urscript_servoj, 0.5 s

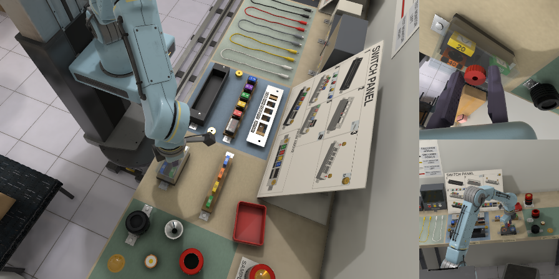R joints 34 33 -11 97 -8 58 69, 454 -348 74, 1 -1 -100, 73 -68 1, 33. Torso joints 469. Camera 619 -590 715, -14 46 -88, 93 37 4
servoj([0.5886, 0.5713, -0.1941, 1.6990, -0.1382, 1.0202, 1.2078])
rq_move(139)
set_torso([0.469])

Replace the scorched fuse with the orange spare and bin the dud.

servoj([0.4058, 0.5931, -0.4993, 1.7310, 0.0660, 1.0541, 2.1245])
set_torso([0.468])
